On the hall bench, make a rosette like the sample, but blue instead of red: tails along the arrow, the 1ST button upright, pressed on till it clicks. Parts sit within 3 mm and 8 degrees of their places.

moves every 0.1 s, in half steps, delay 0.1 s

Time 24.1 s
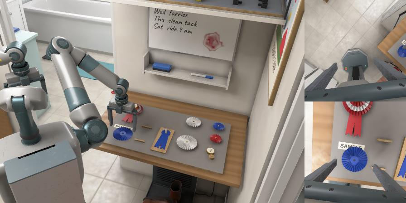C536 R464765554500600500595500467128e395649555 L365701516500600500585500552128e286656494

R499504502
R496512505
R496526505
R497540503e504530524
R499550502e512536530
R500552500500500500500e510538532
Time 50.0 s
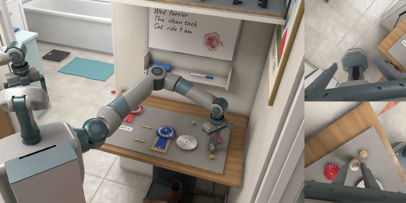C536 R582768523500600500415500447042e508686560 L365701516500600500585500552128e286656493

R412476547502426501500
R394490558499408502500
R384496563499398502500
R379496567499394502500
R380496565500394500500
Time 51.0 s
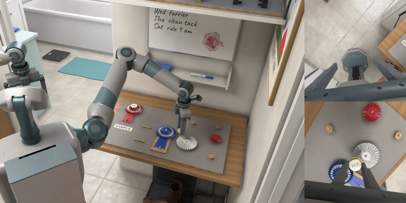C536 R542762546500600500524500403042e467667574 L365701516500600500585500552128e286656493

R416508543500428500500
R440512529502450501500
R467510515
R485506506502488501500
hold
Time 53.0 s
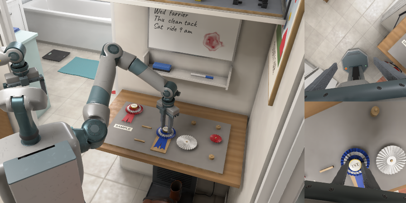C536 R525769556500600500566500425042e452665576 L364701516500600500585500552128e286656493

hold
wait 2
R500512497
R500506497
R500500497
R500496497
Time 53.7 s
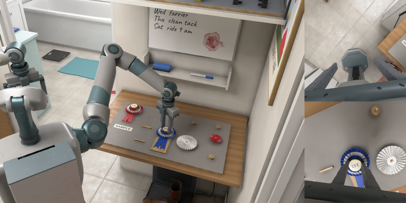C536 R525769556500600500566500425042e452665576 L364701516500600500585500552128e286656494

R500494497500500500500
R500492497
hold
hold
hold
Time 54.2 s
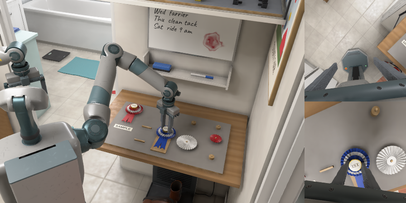C536 R525769556499600500566500425042e452664576 L365701516500600500585500552128e286656493

hold
hold
R500502497
R500504497
R500504497
R500502497500500500522
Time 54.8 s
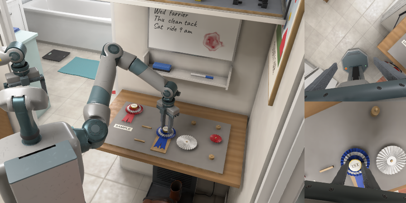C536 R525769556500600500566500425042e452664576 L365701516500600500585500552128e286656493

hold
hold
hold
R500496497
R500484497
R500468497
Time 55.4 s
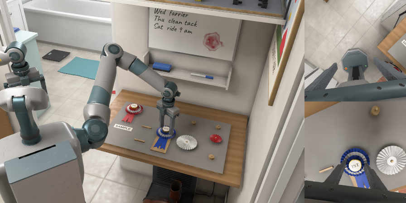C536 R525769556500600500566500425064e452665576 L365701516500600500585500552128e286656493

R497436497
R494408495500500500540
R480384481500500500540
R463374463500500500540
R439384442500500500524
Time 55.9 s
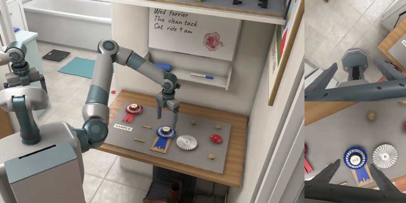C536 R524754555500600500566500425105e448659573 L365701516500600499585500552128e286656493

R421402426
R410434417
R412462415e427462469
R427484431e442474476
R446494449497500500500
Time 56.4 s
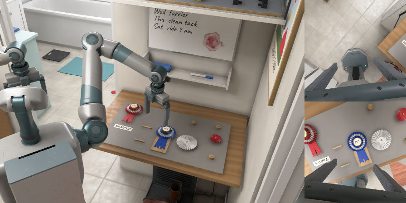C536 R508738540500600501566500425128e433647566 L364701516500600499585500552128e286656493

R468498469
hold
hold
R499500494500500500500
hold
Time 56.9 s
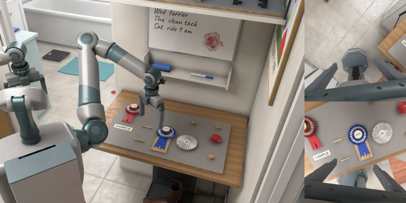C536 R503738536500600500566499425128e427645564 L365701516500600499585500552128e286656493

R500498497
hold
hold
R500498497
hold
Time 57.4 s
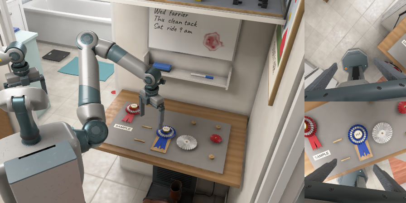C536 R503738536500600500566499425128e427645564 L365701516500600500585500552128e286656493

hold
hold
hold
hold
hold
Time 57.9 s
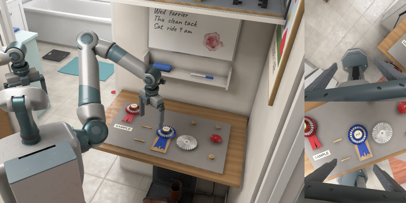C536 R503738535500600500566499425128e427645564 L365701516500600500585500552128e286656493

done
